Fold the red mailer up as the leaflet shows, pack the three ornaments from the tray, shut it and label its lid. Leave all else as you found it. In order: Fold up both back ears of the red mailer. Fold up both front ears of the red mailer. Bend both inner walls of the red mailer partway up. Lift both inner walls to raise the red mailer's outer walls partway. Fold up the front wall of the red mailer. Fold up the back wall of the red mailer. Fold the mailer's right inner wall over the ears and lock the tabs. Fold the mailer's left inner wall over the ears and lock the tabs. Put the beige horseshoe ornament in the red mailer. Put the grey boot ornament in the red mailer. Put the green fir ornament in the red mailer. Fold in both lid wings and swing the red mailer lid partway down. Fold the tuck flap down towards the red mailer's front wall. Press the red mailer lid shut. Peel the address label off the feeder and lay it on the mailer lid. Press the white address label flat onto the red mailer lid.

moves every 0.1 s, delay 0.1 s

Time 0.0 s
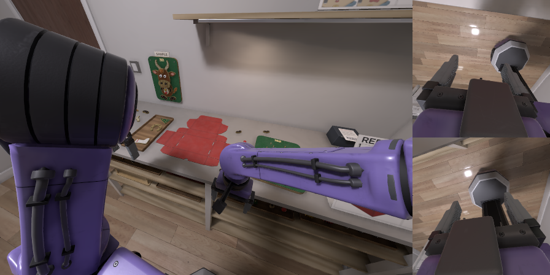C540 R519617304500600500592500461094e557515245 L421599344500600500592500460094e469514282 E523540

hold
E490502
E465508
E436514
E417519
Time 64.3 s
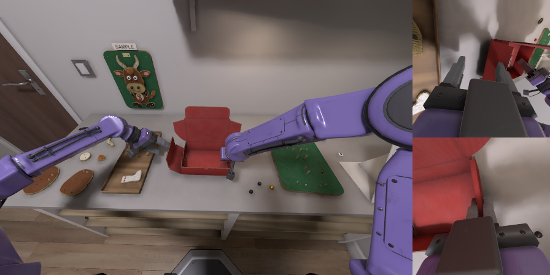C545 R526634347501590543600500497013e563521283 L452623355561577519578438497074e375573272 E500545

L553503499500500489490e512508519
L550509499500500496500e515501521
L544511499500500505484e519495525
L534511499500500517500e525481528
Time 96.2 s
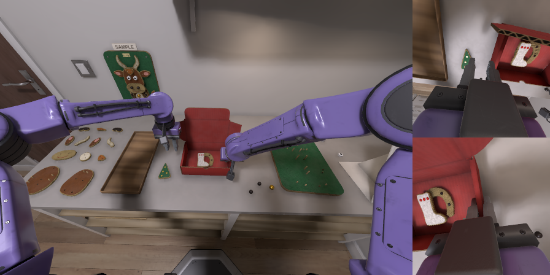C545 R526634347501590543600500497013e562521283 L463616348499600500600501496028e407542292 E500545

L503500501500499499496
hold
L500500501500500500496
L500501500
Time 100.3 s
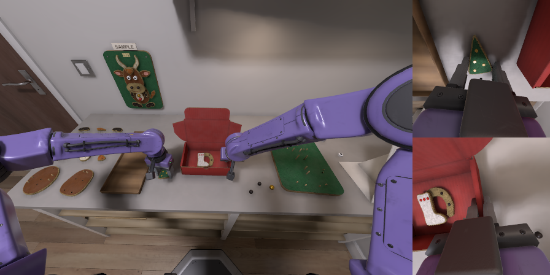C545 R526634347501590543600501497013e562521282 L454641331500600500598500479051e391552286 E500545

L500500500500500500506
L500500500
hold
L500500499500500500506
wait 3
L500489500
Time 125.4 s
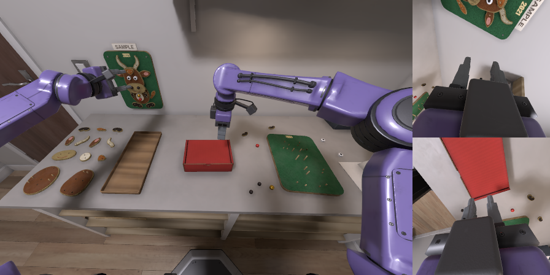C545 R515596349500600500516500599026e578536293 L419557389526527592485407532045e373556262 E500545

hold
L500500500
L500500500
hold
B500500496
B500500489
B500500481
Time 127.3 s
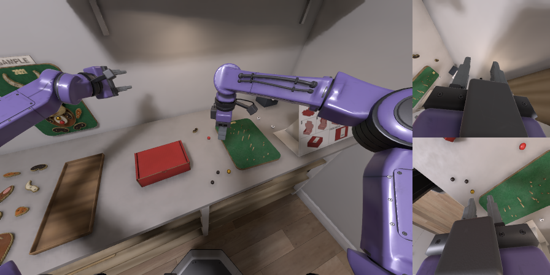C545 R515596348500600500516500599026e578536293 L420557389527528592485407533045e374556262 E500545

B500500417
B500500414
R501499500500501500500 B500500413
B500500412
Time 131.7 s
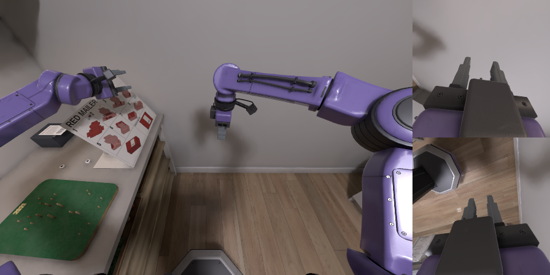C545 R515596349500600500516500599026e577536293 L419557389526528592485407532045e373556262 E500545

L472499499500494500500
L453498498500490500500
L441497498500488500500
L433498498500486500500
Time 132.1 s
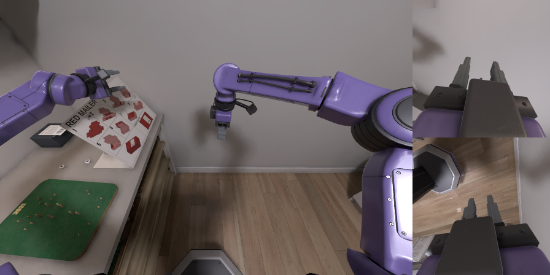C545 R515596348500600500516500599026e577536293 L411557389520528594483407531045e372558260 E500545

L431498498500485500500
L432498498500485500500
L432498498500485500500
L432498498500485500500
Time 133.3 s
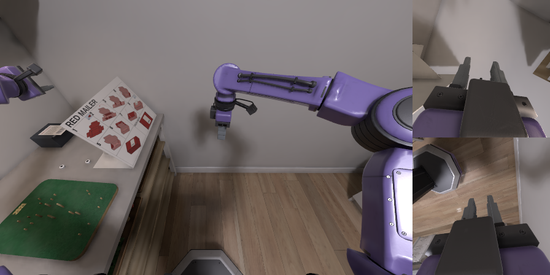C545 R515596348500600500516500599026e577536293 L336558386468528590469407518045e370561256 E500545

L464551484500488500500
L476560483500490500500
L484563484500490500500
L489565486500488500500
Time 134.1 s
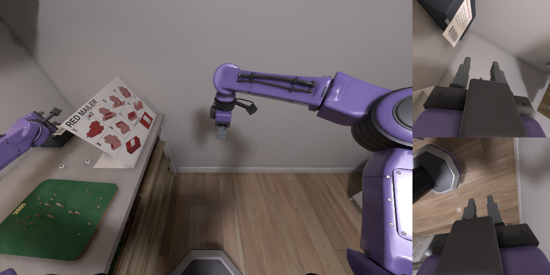C545 R515596348500600500516500599026e578536293 L318599377440528575465407507045e368571254 E500545

L501542499501488500500e508506525
L500523499500493500500e505505515
L500509499
L500501500500499500500
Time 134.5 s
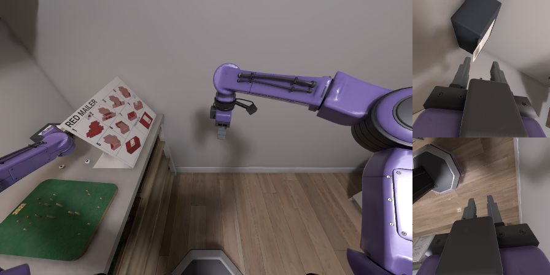C545 R515596348500600500516500599026e577536293 L318615376429527565464407501045e371572263 E500545

hold
hold
L500502506
L498505512500499500500
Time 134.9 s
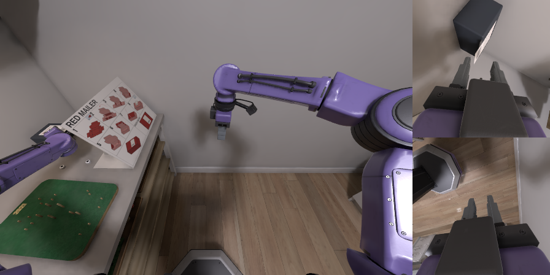C545 R515597348500600500516500599026e578536293 L318617376428528564464407500045e371573264 E500545

L492507517
L486508518
L484507515
L486505512
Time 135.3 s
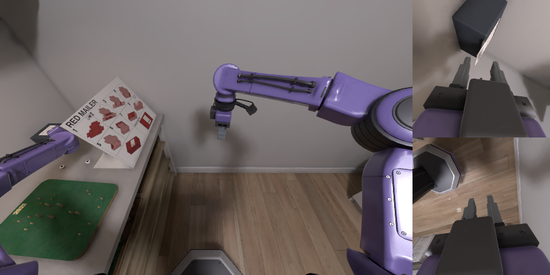C545 R515597348500600500516500599026e577536293 L315619382427528563464407500045e375574271 E500545

L491503508
L495501505
L498500502
hold
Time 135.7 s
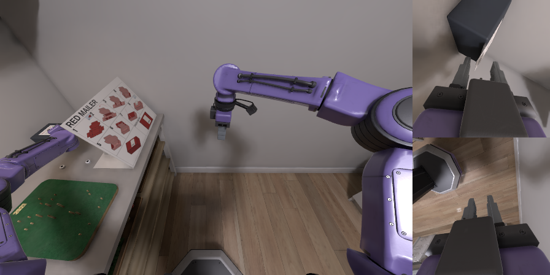C545 R515597348500600500516500599026e578536293 L311621385428528563464407500045e378576277 E500545

hold
L500500500500500500460
L500500500500500500460
L500500500500500500460
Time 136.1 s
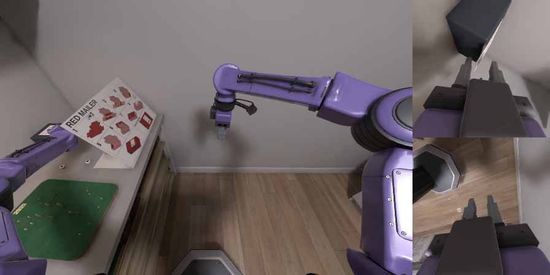C545 R515596348500600500516500599026e578536293 L311621385427528563464407500040e379576277 E500545

hold
hold
hold
L499496500
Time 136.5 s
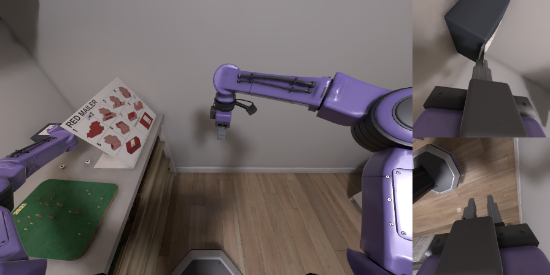C545 R515597348500600500516500599026e577536293 L311620385427527563465406500000e378576277 E500545

L497489500
L495479500
L495472499
L497468499
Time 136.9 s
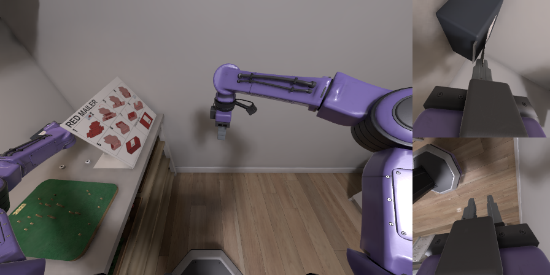C545 R515597348500600500516500599026e578536293 L310616385427528563464407500000e378575276 E500545

L501467498
L504467497
L507466496500501500500
L507458498500505500500
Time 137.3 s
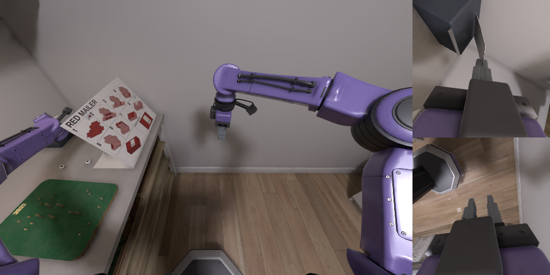C545 R515597348500600500516500599026e578536293 L310604385428528563464407500000e376570273 E500545

L507448501500509500500
L506441502500512500500
L506441502500513500500
L505450502500511500500
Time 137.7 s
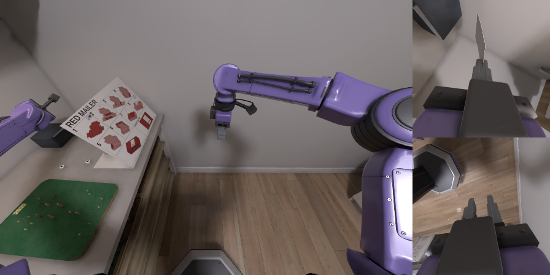C545 R515597348500600500516500599026e578536293 L312588385433528569464407504000e374564267 E500545

L504462502500508500500
L502479502500505500500
L501491501
hold
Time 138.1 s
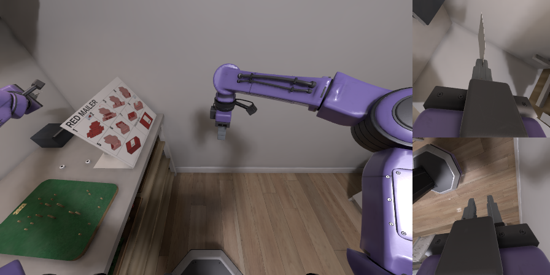C545 R515597348500600500516500599026e577536293 L314573385442528577465407508000e373561264 E500545

hold
L504488501500503500500
L510475503500507500500
L518458504500511500500e501494495
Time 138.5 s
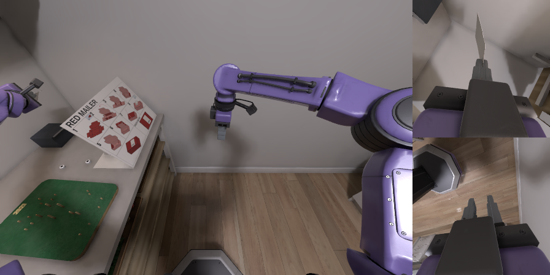C545 R515597348500600500516500599026e578536293 L315570386444528578465407509000e373560264 E500545

L527450504500514500500
L539453505500516500500
L550463505500517500500
L559477505500517501500
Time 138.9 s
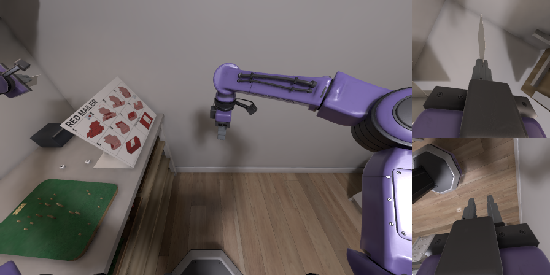C545 R515596348500600500516500599026e578536293 L323555387456528585466407514000e373557262 E500545

L563486504501516500500
L566494503500515500500
L566499503500514500500
L567501503500513500500
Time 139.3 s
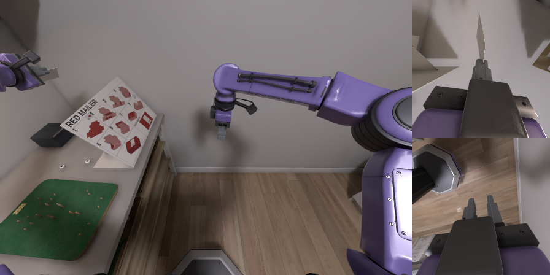C545 R515596348500600500516500599026e578536293 L345549389474528593470407520000e372557258 E500545

L566502503500513500500
L567502503500513500500
L567502503500513500500
L567502503500513500500
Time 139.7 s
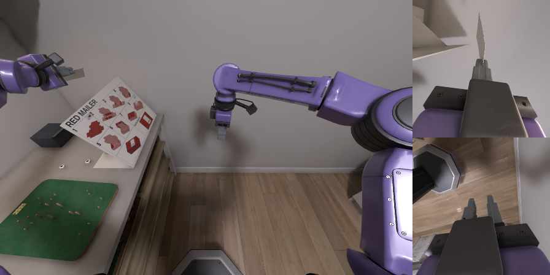C545 R515596348500600500516500599026e577536293 L369549390489528596474406524000e371557256 E500545

L566502503499513500500
L566503502499513500500
L566504501500514500500
L565507498500514499500
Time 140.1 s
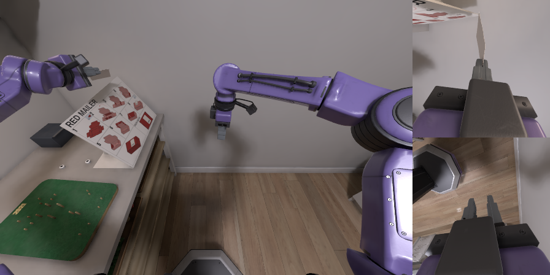C545 R515596348500600500516500599026e578536293 L393550391505528596478407529000e373555259 E500545

L564510494500514500500
L562515490501513500500
L561520486501513500500
L558525483501513500500
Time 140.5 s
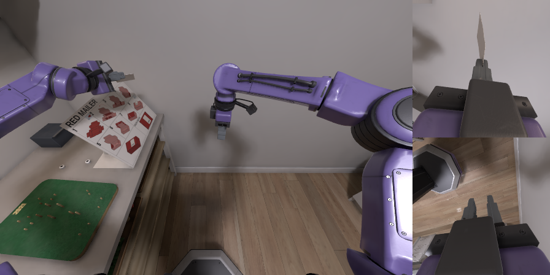C545 R515596348500600500516500599026e577536293 L417553389521528594484406531000e374554261 E500545

L556528479501512500500
L553532477502512500500
L551533475502512500500
L550535474502512501500
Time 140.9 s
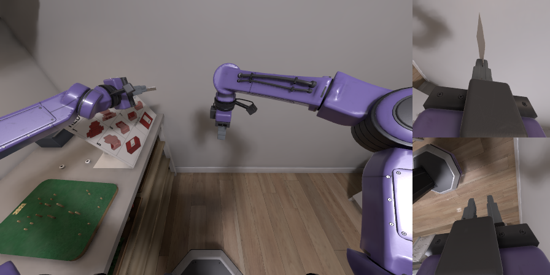C545 R515596348500600500516500599026e577536293 L438563382535526590488406532000e374556262 E500545

L549534474501512501500
L550534474501512500500
L550535474501512500500
L550535474502512500500
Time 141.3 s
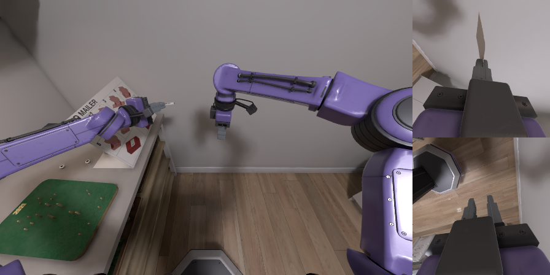C545 R515596348500600500516500599026e578536293 L456576373547525584494405531000e373560264 E500545

L548534475502511500500
L541528479502509500500
L531521484501507500500
L518511490
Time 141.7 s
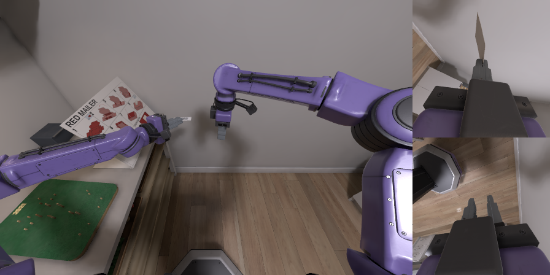C545 R515596348500600500516500599026e577536293 L475589363559523577498404530000e375565270 E500545

L507505495500502500500
hold
hold
hold
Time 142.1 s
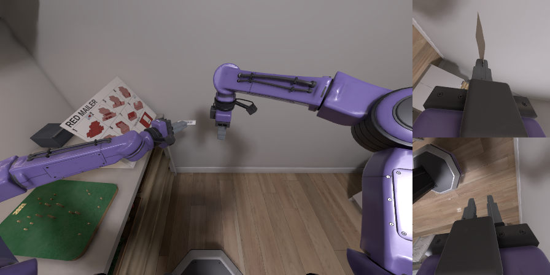C545 R515596348500600500516500599026e578536293 L478591361561523576499404529000e376567272 E500545

hold
B500500503
B500500508
B500500515
B500500522
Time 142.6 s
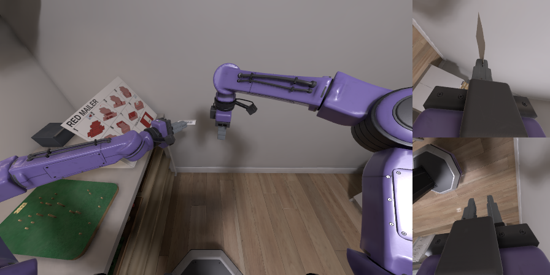C545 R515596348500600500516500599026e577536293 L478591361561523576499404530000e375567271 E500545

R499500500 B500500528
B500500534
R499500500 L499500500 B500500540
B500500545
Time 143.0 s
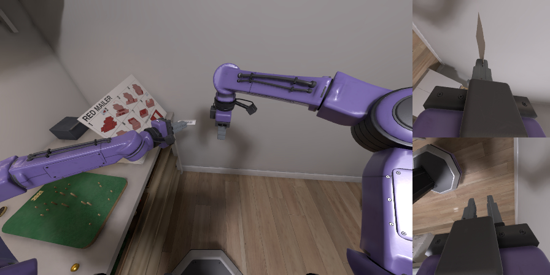C545 R515596348500600500516500599026e576536294 L478591361561523576499404529000e375567270 E500545

B500500550
B500500555
B500500560
B500500565
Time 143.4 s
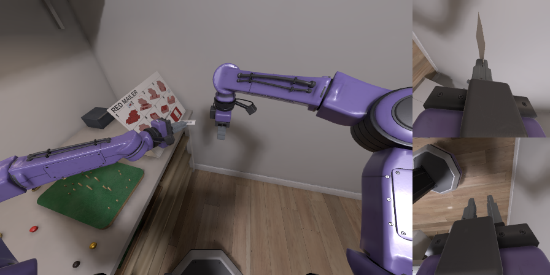C545 R515596349500600500516500599026e577536293 L477591361561523576499404530000e376567271 E500545

R499499499 B500500569
L499499499 B500500573
B500500576
R499500500 B500500579
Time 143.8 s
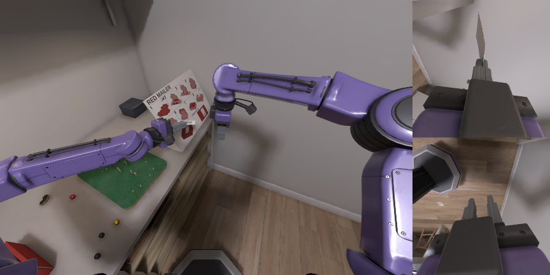C545 R514596348500600500516500599026e575536295 L477591361561523576499404530000e374567268 E500545

B500500581
B500500584
B500500586
L499500500 B500500587
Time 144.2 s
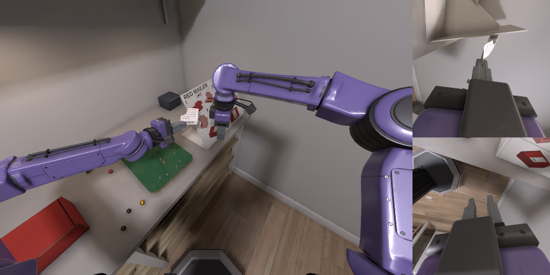C545 R514596348500600500516500599026e574536296 L477591361561523576499404529000e374567267 E500545

B500500588
B500500589
B500500589
B500500588
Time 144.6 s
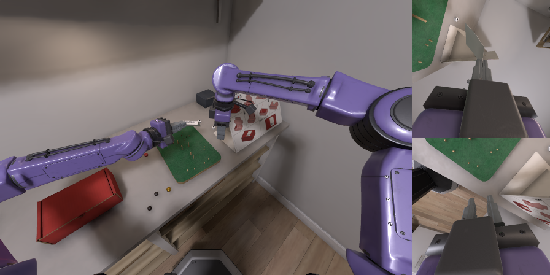C545 R514596348500600500516500599026e577536293 L477591361561523576499404530000e375567271 E500545

B500500587
B500500586
B500500584
B500500582
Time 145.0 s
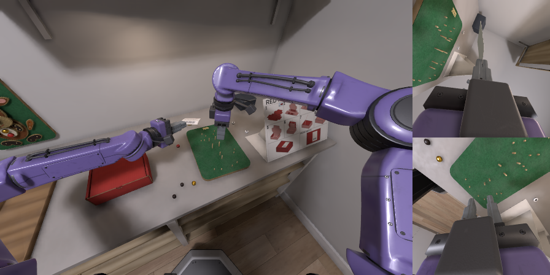C545 R514596348500600500516500599026e574536296 L477591361561523576499404530000e374567267 E500545

B500500579
B500500575
L501500499 B500500572
B500500568
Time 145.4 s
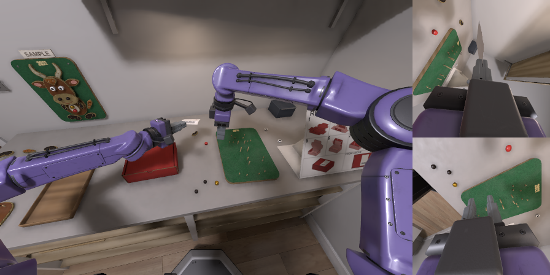C545 R514596348500600500516500599026e577536293 L477591361561523576499404530000e376567271 E500545

B500500564
R501500500 L501499500 B500500559
B500500555
B500500550
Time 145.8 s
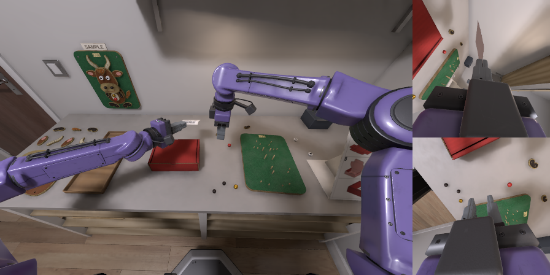C545 R514596349500600500516500599026e577536293 L477591361561523576499404530000e376567271 E500545

R501500499 L501500500 B500500544
B500500538
B500500532
L501500500 B500500526
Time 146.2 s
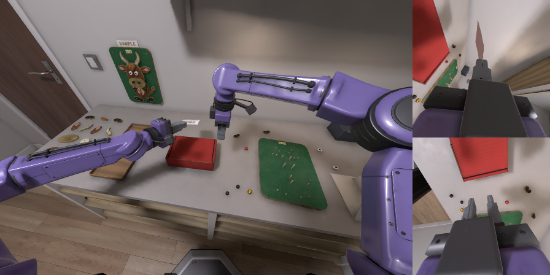C545 R515596348500600500516500599026e576536294 L477591361561523576499404529000e375567270 E500545

R501500500 B500500520
B500500514
R502500500 L501500500 B500500508
hold
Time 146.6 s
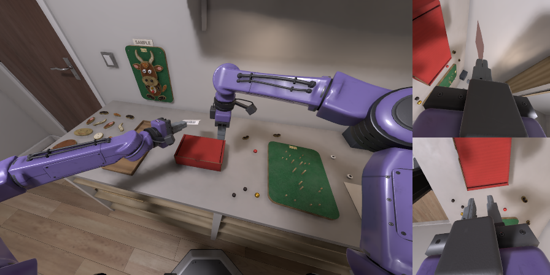C545 R515596348500600500516500599026e577536293 L478591361561523576499404529000e376567272 E500545

hold
hold
hold
hold
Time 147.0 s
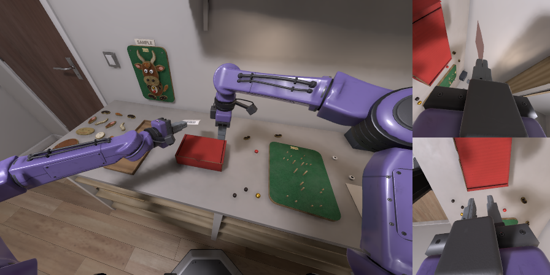C545 R515596348500600500516500599026e577536293 L478591361561523576499404529000e376567272 E500545

L505505496500501500500
L512511491500503501500
L520519485500505501500
L524524482500506501500
L527528480500507501500
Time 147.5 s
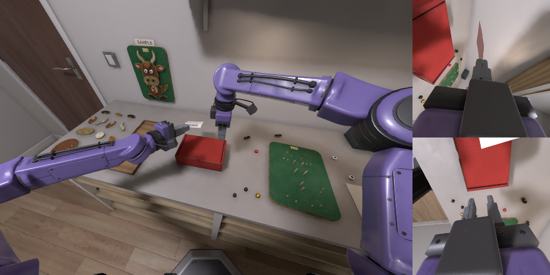C545 R515596348500600500516500599026e578536293 L480593359563523574500404529000e376569273 E500545

L527527479501507502500
L523523482501506502500
L518517486500504501500
L510510493
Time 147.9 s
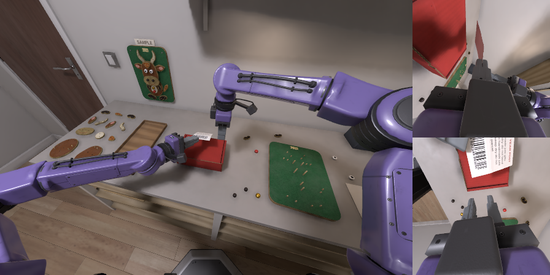C545 R515596348500600500516500599026e578536293 L491604351569524568505404529000e379574277 E500545

L504504496500501500500
L500501499
hold
L500500500
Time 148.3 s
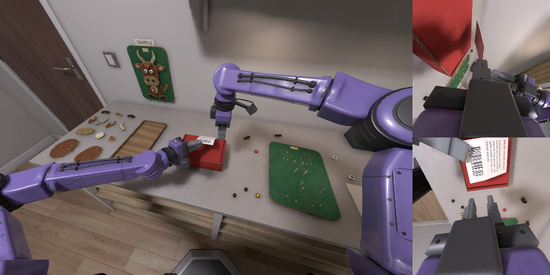C545 R515596348500600500516500599026e578536293 L493607349570524567506404528000e380576279 E500545

R499500501 L500501500
R495503505 L501504500
R490507511500501500500 L501509500
R483511518500502500500 L500514500
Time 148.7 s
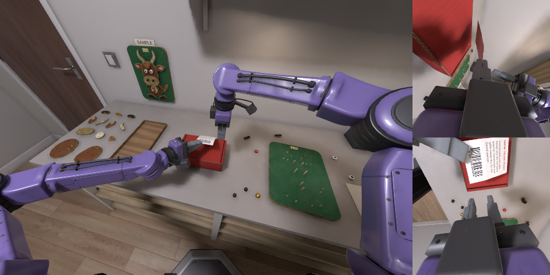C545 R514597349500600500516500599026e577536294 L493607349570524567506404528000e380576279 E500545

R477514523 L499518500
R475517525501503500500 L499519497
R475520525501503500500 L499518494
R479524521 L499517493
